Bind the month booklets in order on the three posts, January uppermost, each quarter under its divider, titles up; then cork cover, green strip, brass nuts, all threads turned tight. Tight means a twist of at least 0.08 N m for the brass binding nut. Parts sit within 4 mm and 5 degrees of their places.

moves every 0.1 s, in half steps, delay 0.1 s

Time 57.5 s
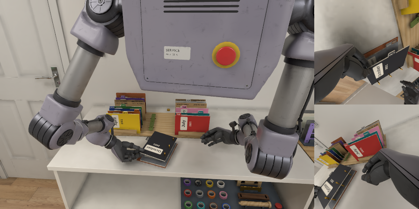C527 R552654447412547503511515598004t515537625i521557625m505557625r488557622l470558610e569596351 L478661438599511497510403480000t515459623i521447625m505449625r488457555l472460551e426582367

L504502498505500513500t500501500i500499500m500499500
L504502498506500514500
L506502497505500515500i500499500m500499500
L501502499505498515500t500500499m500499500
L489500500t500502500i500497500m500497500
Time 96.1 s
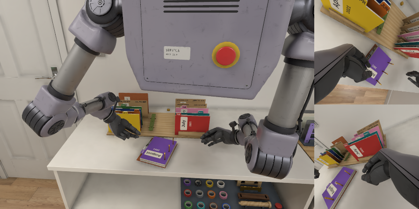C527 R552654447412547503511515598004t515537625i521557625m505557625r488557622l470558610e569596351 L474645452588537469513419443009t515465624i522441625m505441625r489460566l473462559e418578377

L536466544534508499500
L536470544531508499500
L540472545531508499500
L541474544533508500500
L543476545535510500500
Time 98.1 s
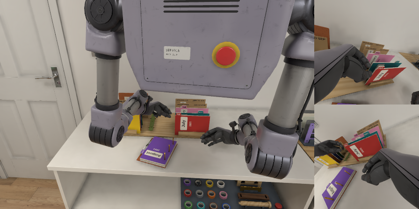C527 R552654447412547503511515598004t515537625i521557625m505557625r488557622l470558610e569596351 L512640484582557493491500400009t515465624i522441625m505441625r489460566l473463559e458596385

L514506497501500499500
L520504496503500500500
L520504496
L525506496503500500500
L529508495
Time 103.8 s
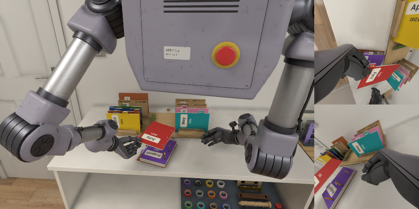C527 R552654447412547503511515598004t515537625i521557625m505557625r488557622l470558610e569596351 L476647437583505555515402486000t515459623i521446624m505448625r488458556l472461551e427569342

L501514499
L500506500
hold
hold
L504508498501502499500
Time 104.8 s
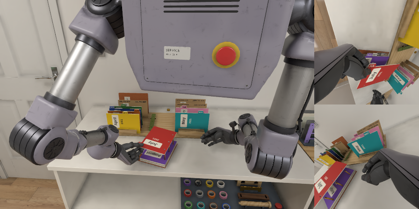C527 R552654447412547503511515598004t515537625i521557625m505557625r488557622l470558610e569596351 L479654436583503555512402487000t515459623i521446624m505448625r488458556l472461551e431573344

L503516500
L500516500
L500516500501500501500
L500514500502500504500
L501508499505500513500
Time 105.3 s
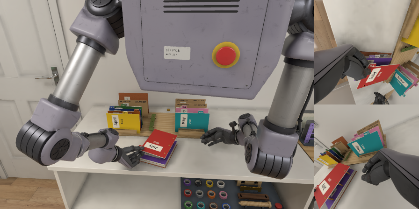C527 R552654447412547503511515598004t515537625i521557625m505557625r488557622l470558610e569596351 L479659436583503555513402486000t515459623i521446624m505448625r488458556l472461551e434576345

L501502499509500519500
L501500499506500514500
hold
hold
hold
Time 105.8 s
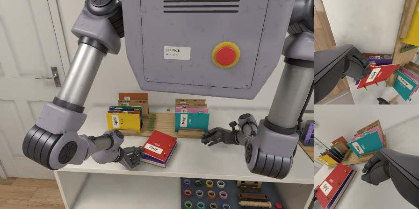C527 R552654447412547503511515598004t515537625i521557625m505557625r488557622l470558610e569596351 L479659435583509555522404482000t515459623i521446624m505448625r488458556l472461551e438576343

L503500500503498506500t503476488i499513494m500511494r500499500l500499500
L504498498505498510500t501491497i500505498m500504498
L506498497505500510500t500501500i500499500m500499500r500501500l500501500
L503500500506500511500r500501500l500501500
L503500500506498511500m500499500
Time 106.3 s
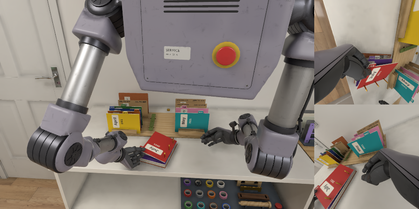C527 R552654447412547503511515598004t515537625i521557625m505557625r488557622l470558610e569596351 L480659435582513556528406479000t516461624i521445625m505447625r488458556l472461551e442576340

L503498497505498510500t500500499i500499500m500499500
L493498490t500502500i500498500m500497500
L480500484i500497500
L466498477t500502500
L461492475501502501500t500501500i500500499
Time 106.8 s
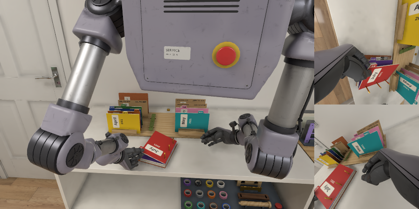C527 R552654447412547503511515598004t515537625i521557625m505557625r488557622l470558610e569596351 L476659432581516557534409477005t515463624i521441625m505444625r488458556l472461551e441574337

L467472486503508508500i500501500
L473454500506512514500m500499500r500501503l500501503
L475444518508518518500t500501501i500500501m500498500r500501505l500501504
L470442532511522521500i500499500r500501505l500501505
L467446545512524522500i500499500r500501506l500501505
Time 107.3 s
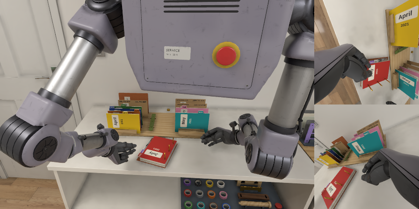C527 R552654447412547503511515598004t515537625i521557625m505557625r488557622l470558610e569596351 L469649432585523548541414469007t515464624i521442625m505442625r489459559l473462554e432567336

L467452554511524524500t500501500r500501505l500500504
L466456561511524524500r500500504l500500503
L463458567512524522500
L463462569512524522500r500500501
L465466571511522524500r500500501
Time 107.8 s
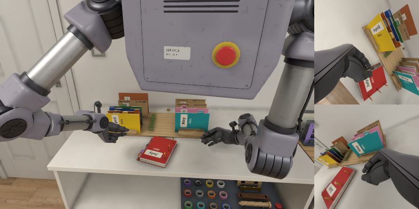C527 R552654447412547503511515598004t515537625i521557625m505557625r488557622l470558610e569596351 L458636449587539529549430448009t515465624i521441625m505441625r489460565l473462559e408559353

L463470572511522524500
L464472575511524524500
L464474578511524524500
L465474579512524522500
L466478578512522522500
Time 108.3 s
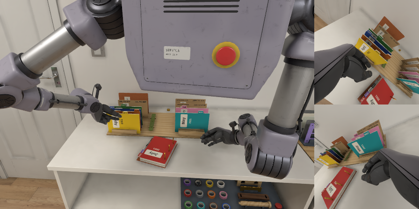C527 R552654447412547503511515598004t515537625i521557625m505557625r488557622l470558610e569596351 L449630467582555516549446432009t515465624i521441625m505441625r489460566l473462559e397552372

L468480576511522524500
L468482579511524524500
L467484581512524525500
L469486581512522525500
L471490579510524525500
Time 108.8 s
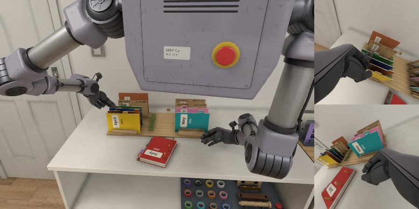C527 R552654447412547503511515598004t515537625i521557625m505557625r488557622l470558610e569596351 L438625490569572505541466415009t515465624i521441625m505441625r489460566l473462559e396554391

L473492576510524525500
L473494576512524525500
L476498573512524525500
L479500573511524524500
L482504570511524524500
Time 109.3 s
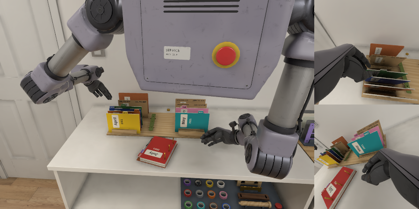C527 R552654447412547503511515598004t515537625i521557625m505557625r488557622l470558610e569596351 L431624509554584499528481406009t515465624i521441625m505441625r489460566l473462559e406565403

L484508567512524525500
L487514564512524525500
L491518560512522525500
L498524552512522525500
L503532544510522525500
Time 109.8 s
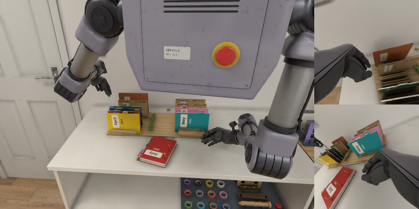C527 R552654447412547503511515598004t515537625i521557625m505557625r488557622l470558610e569596351 L427628526534594498508495400009t515465624i521441625m505441625r489460566l473462559e421573421

L511538532509522522500
L518538519508518518500
L517532508505510513500
L517524502505506507500
L511512500
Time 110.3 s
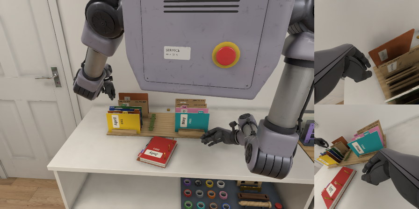C527 R552654447412547503511515598004t515537625i521557625m505557625r488557622l470558610e569596351 L430637533518598500493501400009t515465624i521441625m505441625r489460566l473462559e434576430

L504506498
hold
hold
L507502498
L515504498501500501500
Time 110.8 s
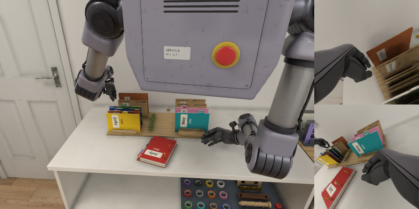C527 R552654447412547503511515598004t515537625i521557625m505557625r488557622l470558610e569596351 L431638533518598501492502400009t515465624i521441625m505441625r489460566l473462559e435577430

L520506496503500500500
L521506498
L524508498500502500500
L531508499
L528506502497500500500
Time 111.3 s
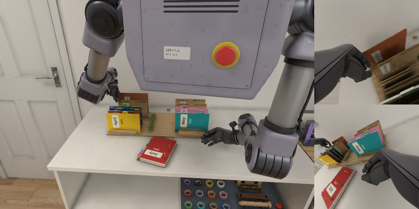C527 R552654447412547503511515598004t515537625i521557625m505557625r488557622l470558610e569596351 L437640532517598502491503400009t515465624i521441625m505441625r489460566l473462559e437579428

L523506502
L511502502
hold
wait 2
Lt500497500i500502500m500503500
Lt500496500i500504500m500504500
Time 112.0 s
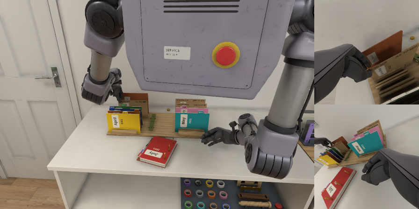C527 R552654447412547503511515598004t515537625i521557625m505557625r488557622l470558610e569596351 L441641532517598501491502400009t515465624i521441625m505441625r489460566l473462559e441580429

Lt500496500m500504500
Lt500496500i500504500m500505500
Lt500496500i500504500m500504500
Lt500498500i500504500m500502500
Lt501488495i500505498m500505497r500500499l500500499
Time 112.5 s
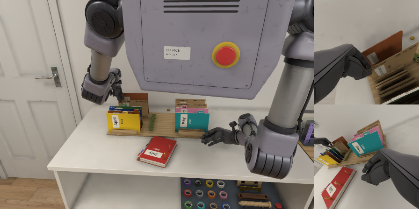C527 R552654447412547503511515598004t515537625i521557625m505557625r488557622l470558610e569596351 L441641532517598501491502400000t515461625i521446625m505447626r489460566l473462559e441580429

Lt503475488i499510495m500511493r500500497l500500498
Lt505466481i499515492m500516490
Li499516492r500500497l500500498
Lt505468483i499517492r500500497l500500498
Ll500500498
L500494500r500500497l500500498
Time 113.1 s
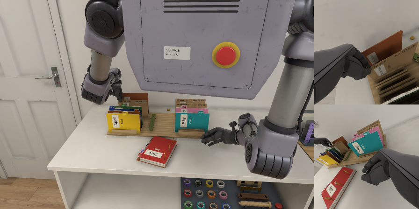C527 R552654447412547503511515598004t515537625i521557625m505557625r488557622l470558610e569596351 L441641532517598501491502400000t515458623i521447625m505447625r489460562l473462556e441580429

L500486497
L499470499m500516490r500499497l500499498
L499452499
L500428500499498499500
L503408500496496496500r500499498l500499498
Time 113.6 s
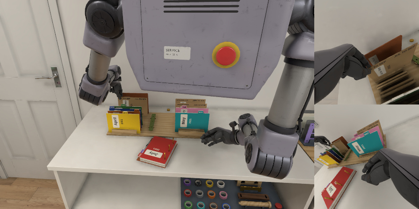C527 R552654447412547503511515598004t515537625i521557625m505557625r488557622l470558610e569596351 L441635532517598501491503400000t515458623i521447625m505447624r488459558l473462553e438580427

L504400496491494492500
L508398488485488486500
L512408475481484482500
L517420464478482480500
L519440452476482478500
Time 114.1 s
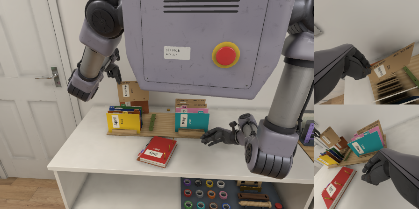C527 R552654447412547503511515598004t515537625i521557625m505557625r488557622l470558610e569596351 L443609529526596494500493400000t515458623i521447625m505448624r488458556l472461552e429575427

L520454443475482477500
L519470438475482477500
L520480434475482477500
L521492430475482477500
L521502427475482477500
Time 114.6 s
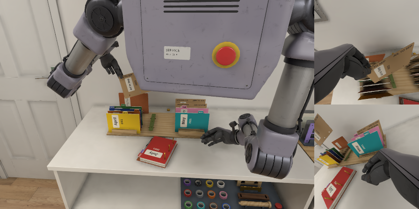C527 R552654447412547503511515598004t515537625i521557625m505557625r488557622l470558610e569596351 L450597513547586480514471405000t515458623i521447625m505448624r488458556l472461552e415568420

L522510425475482477500
L522518423473482476500
L521524421475482477500
L521530421474484478500
L522536420472484477500
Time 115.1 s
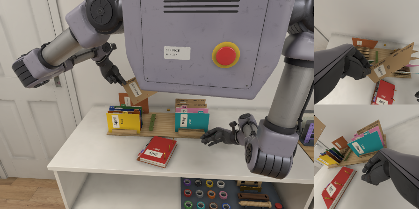C527 R552654447412547503511515598004t515537625i521557625m505557625r488557622l470558610e569596351 L457599492567569472521447418000t515458623i521447625m505448624r488458556l472461552e397551407

L523542418474484478500
L522546420474484481500
L522552417472484480500
L523556418471484481500
L522560420472484483500
